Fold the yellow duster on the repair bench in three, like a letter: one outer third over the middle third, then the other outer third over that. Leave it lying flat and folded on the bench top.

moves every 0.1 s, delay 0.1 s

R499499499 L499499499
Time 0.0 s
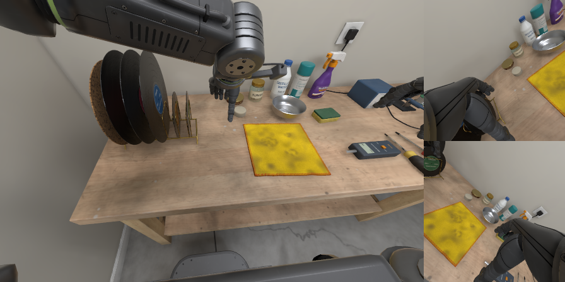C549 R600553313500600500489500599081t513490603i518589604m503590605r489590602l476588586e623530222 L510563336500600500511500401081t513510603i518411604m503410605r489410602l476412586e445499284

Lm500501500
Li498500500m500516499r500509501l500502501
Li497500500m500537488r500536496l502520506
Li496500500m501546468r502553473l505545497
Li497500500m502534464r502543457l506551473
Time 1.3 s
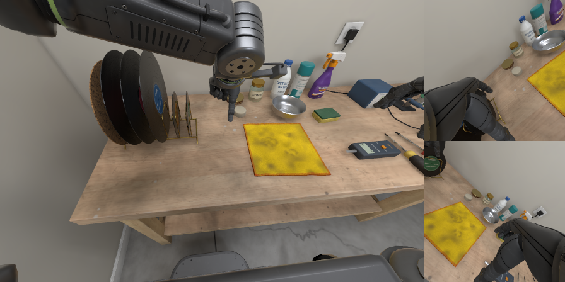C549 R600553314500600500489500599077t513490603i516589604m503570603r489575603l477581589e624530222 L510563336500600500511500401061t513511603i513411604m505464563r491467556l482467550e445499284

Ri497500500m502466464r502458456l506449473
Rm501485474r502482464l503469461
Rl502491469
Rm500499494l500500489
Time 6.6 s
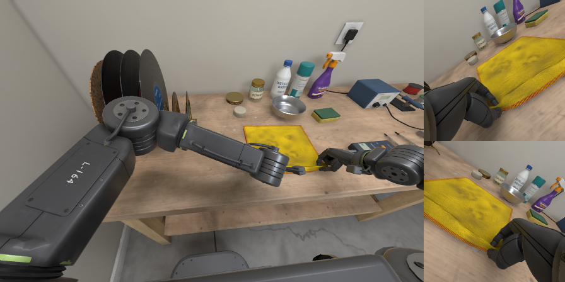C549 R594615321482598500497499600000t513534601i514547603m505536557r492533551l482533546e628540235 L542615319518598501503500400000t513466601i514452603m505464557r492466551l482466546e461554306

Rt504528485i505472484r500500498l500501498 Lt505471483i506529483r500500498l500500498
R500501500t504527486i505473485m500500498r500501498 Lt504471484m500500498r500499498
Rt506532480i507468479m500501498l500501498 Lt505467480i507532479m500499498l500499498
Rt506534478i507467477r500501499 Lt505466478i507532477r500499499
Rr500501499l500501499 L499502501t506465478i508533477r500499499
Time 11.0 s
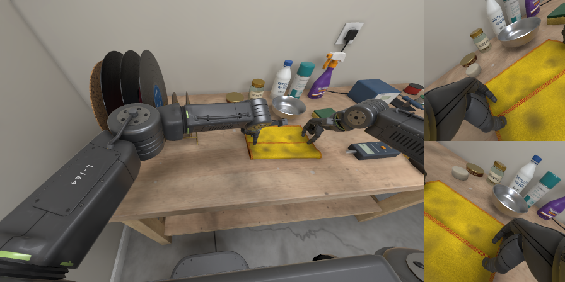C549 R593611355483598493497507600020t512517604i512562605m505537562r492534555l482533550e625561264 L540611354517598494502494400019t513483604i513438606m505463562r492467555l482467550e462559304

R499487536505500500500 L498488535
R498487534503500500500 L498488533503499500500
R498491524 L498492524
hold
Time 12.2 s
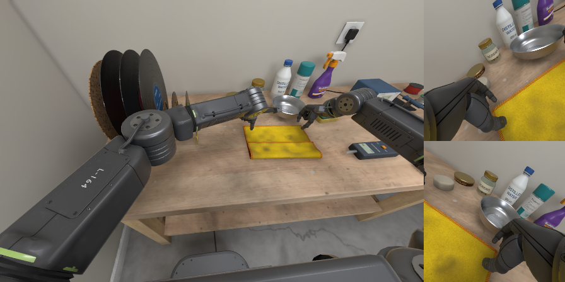C549 R593610370483598499497500600020t512517604i512562605m505537562r492534555l482533550e621567274 L540610368518598501503500400019t513483604i513438606m505463562r492467555l482467550e468562303

R499514499 L498514499
R499510499t500502500i500497500 L499510498t500498500i500503500
R499506498t501507499i501493499 L499506497t500494499i500508499
R499504497t502521495i503479494m500500498r500500498l500501498 Lt501481495i502519494m500500498r500499498l500500499
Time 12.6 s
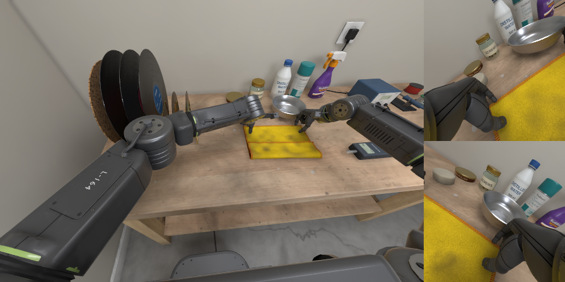C549 R593614370483598499496500600019t512517604i512560605m505537562r492534555l482533550e620568274 L540614368518598501503500400018t513482604i513440606m505463562r492467555l482467550e468564303

R499503497t504535486i506467485m500500497l501500498 L499503497t503467487i505531486m500500497r500500497l500500498
Rt505538480i507466479r500500498l501500498 L499503498t505462480i507533479l501500498
R499501497i506473482m500500497r500500498l501500498 L499501497i506527483m500500497r500500498l501500498
Ri506473483r500500498 Lr500500498l501500498
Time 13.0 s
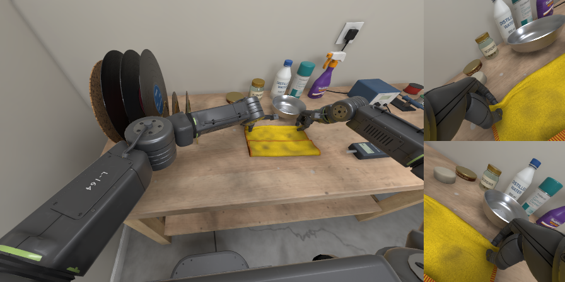C549 R593615370483598499496500600000t514532601i514545601m505537560r492534553l483533548e621568274 L540615368518598501503500400000t514468601i514454601m506463560r492466552l482467548e468564303

Rt504529484i506474484m500500497r500500498l500500498 Lt504471483m500500497r500500498
Rt503525487i505476487r500500498l500500498 Lt503473485i505526485r499500498l500500498
Rt502522490i504480490m500500497r500500498 L499501498t503477489i505522489m500500497r499500498
Rt503524488i505477488r500500498l500500498 Lt504473486i506526485r500500498l500500498
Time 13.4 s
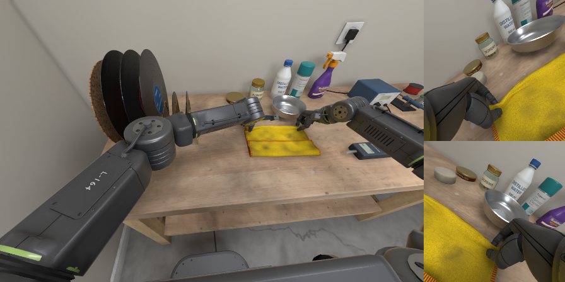C549 R593615369483598500496500600000t514532602i514546603m506537556r492534550l482533545e621568274 L540615367518598501503501400000t514468602i514454603m506463556r492466550l482467545e468564303

R500501498t502522490i504479490m500500498r500501498l500501498 L499501498i505526485m500500498r500499498
Rt504532481i507470480m500501498 L499501498t505467480i507531479m500499498l500499499
Rt505535479i508468478r500501499 Lt505466479i507533478l500499499
R500502497t504534479i507469478l500501499 Lt505466478i507533477r500499499
Rt505535478i508468477r499501499 Lt505466478l500499499
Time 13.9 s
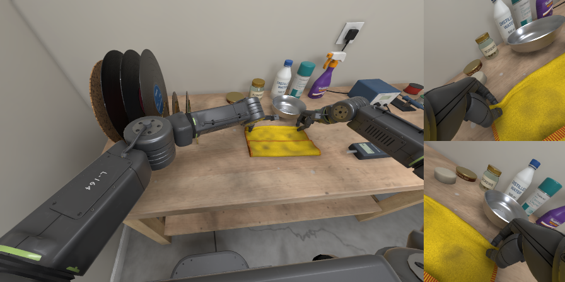C549 R593615369483598500496500600000t514532603i514546603m506538553r492535548l482534543e621568273 L540615367518598501503501400000t513467602i514453603m506462553r492466548l482466543e468564303

Rt505535477i508466476 Li508534476r500499499
R499501498 L499501498
R499499497t505536476i508466475 L499499497t505466478r499499500
R500496496500500500500 L499495496
R500491492503500500500 L499490492503500500500
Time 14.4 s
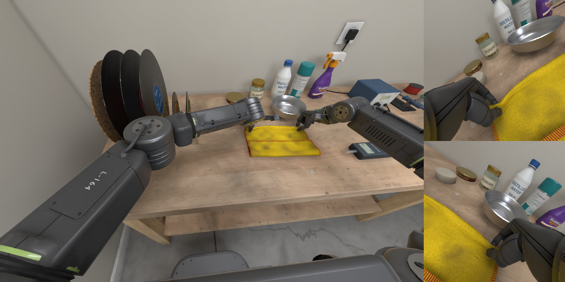C549 R593614369483598500496500600000t514533603i514546604m506538553r491536547l482535543e621568273 L540614367518598501503501400000t513467602i514453603m506462553r491464547l482465543e467564303

R499485488506500500500i508465475 L499485488506500500500
R499481483508500500500 L499482483508500500500e489488505
R499481482509500500500 L499482481508500500500
R499486486 L499486485506500500500
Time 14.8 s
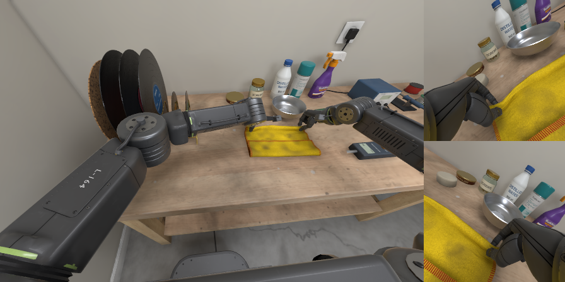C549 R593610365483598505497494600000t514533603i514546604m506538553r491536547l482535543e624564266 L540610363518598507503507400000t513467602i514453603m506462553r491464547l482465543e463561304

R499492492
hold
L499499499
hold
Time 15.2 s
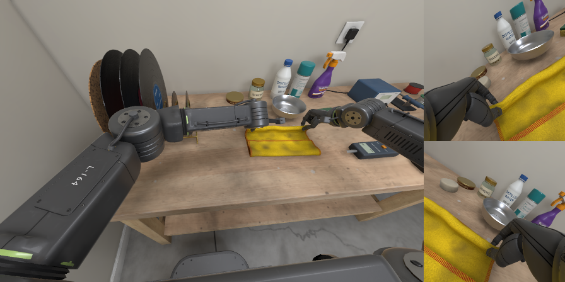C549 R593608363483598510497490599000t514533603i514546604m506538553r491536547l482535543e625562264 L540607361518598511503511401000t513467602i514453604m506462553r491464547l482465543e462559304

hold
hold
hold
R500493489503500500500 L499493489503500500500
R500487479505500500500 L499488479505500500500
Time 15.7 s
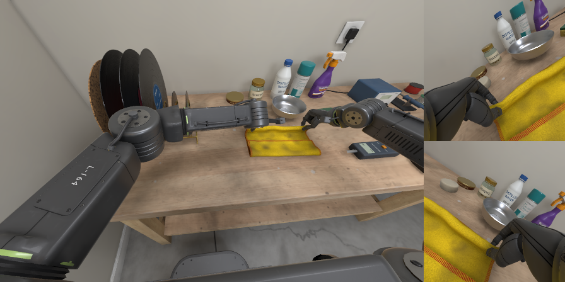C549 R593607362482598510496489599000t514533603i514546604m506538553r491536547l482535543e626561263 L540607360518598511503511401000t513467602i514453604m506462553r491464547l482465543e461559304

R500486468507500500500 L500487469507500500500
R499490463508500501500 L500490463508500500500t505466477i508535475
R499500462508500501500 L500500461508500500500e497498501
R499509463507500501500 L500509463507500501500e499503499
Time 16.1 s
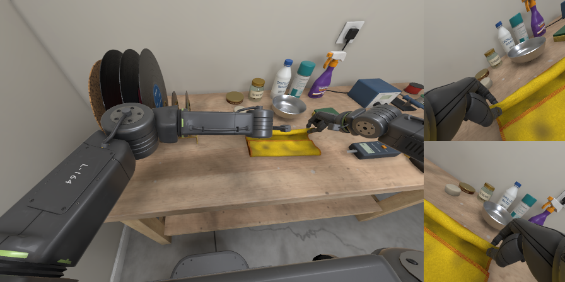C549 R594604353482597519497481598000t514534603i514547604m506538553r491536547l482535543e629552253 L540604351518596520503520402000t513467602i514453604m506462553r491464547l482465543e458557305

R499515469505499501500e501481477 L500515469505500501500e501513498
R498516475503499501500t505535478 L499517476503500500500t505466479i508535476
R498513484t503525487i505474485m500500501r500500501l500500501 L499513485502500500500t503476487i505526485m500500501r500500501l500500501
R499507491t500502498i501495497m500500504r500499505l501499504 L499506492t501498499i501505498m500503504r501502505l501501504
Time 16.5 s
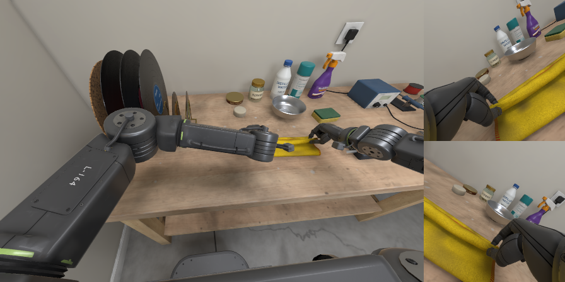C549 R594609345481595523497476597000t514533603i514546604m506538553r491536547l482535543e629547247 L540609343517595524503524403000t513467602i514453604m506462553r491464547l482465543e458562305

R499502495t499486501i499513501m500499505l501497505 L499501495t500514502i499488501m500501508l500501505
Rt499483501i499516501m500499507r500499506l501498505 Lt499517502i498485501r500501506l500501503
R499498497t499483501i498517501 Lt499517501i498484501
Rt499493501i499506501m500499503l500500502 L499498498t499507500i499494500m499500502r500500502l500500501e502497500
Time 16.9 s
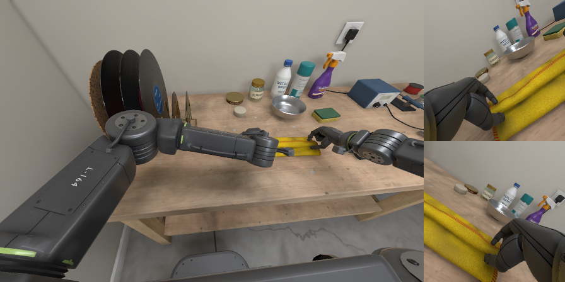C549 R594610344481595523497476597019t513518604i513562605m506537561r491534554l482532549e629547246 L540610341517595525503525403018t513482604i512439605m506463561r492466554l482466547e458562305

R499498497m500500502r500500501 L499498498t500501500r500500502e502496500
R499498496t500502500i500498500 L499498496499500500500i500502500m500500501r500500501l500500501e502495500
R499498492496500499500 L500498491496500500500l501501502e502494500
R499498486492500499500 L500498485492500500500e501489501
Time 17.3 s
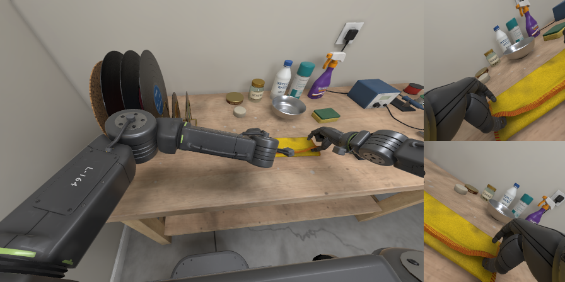C549 R594610343481596522497477597020t512517604i512562605m506537562r491534555l482532550e629546245 L540610341517596524503523403020t512483604i512438605m505464562r492466555l482466549e458561305

R499499477488500499500 L500499477488500500500e501485501
R499499469486500500500 L500499469486500500500e501483501
R499498464486500500500 L500498464486500500500e503482501
R500497461487500500500t500496500i500503500 L499497462487500500500t500503500i500497500
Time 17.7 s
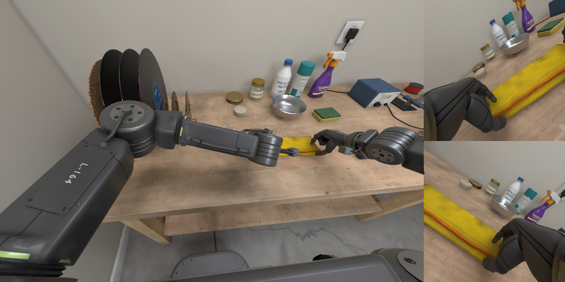C549 R594609334482598509497490599019t512517604i512562605m506537562r491534555l482532550e628541242 L541609332517598510503510401020t512483604i512438605m505463562r492466555l482467550e459555305

R505489465490500500500t500494500i500506500 L497489466490500500500t500506500i500494500
R510479472493500500500t500497500i500503500 L495479472493500500500t500503500i500497500e501466498
R518464481t500494500i500505500 L491464480t500506500i500495500e496455497
R525453489 L488453488498500500500e491450495
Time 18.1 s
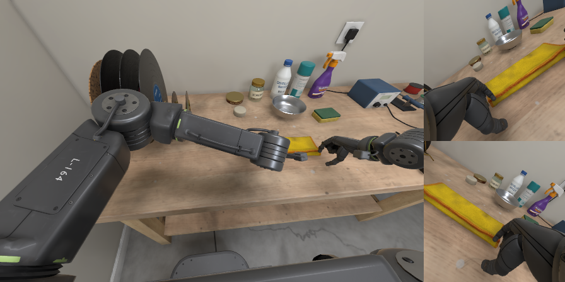C549 R597604325482598500497499600027t512512604i512567605m506537563r491534555l482532550e626533235 L540604322518598502503501400027t512488604i512433605m505463562r492466555l482467550e458546305

R531446495 L485446494e486450493
R534446499 L484446499e484450490
R531455501500499500500 L485455501e486457489
R525465502 L488466501e489464489
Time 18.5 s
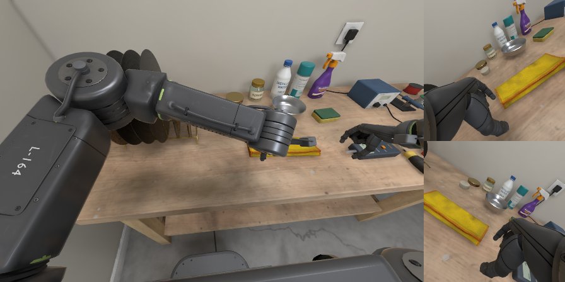C549 R608588324482598500497500600032t512509604i512570605m506537563r491534555l482532550e625531228 L536588322518598501503500400032t512491604i512431605m505463562r492466555l482467550e453531303

R515479501 L492479501
hold
hold
hold
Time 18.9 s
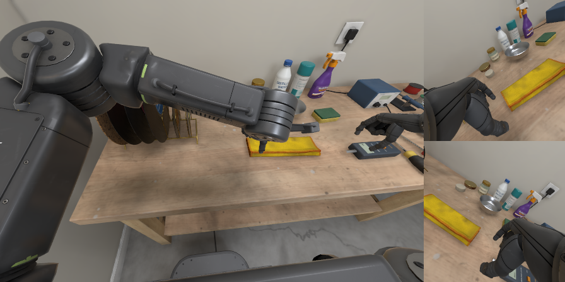C549 R612583325482598500496500600032t512509604i512570605m506537563r491534555l482532550e625531228 L534583322518598501503500400032t512491604i512431605m505463562r492466555l482467550e451525301

hold
hold
hold
hold
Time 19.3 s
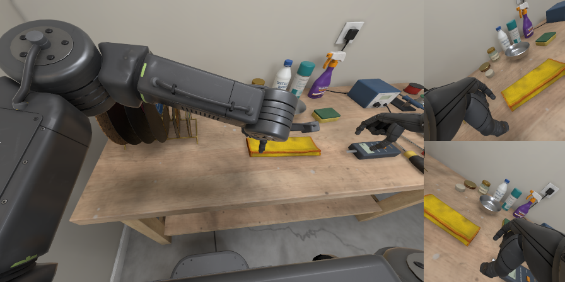C549 R612583325482598500496500600032t512509604i512570605m506537563r491534555l482532550e625531228 L534583322518598501503500400032t512491604i512431605m505463562r492466555l482467550e451525301

hold
hold
hold
hold
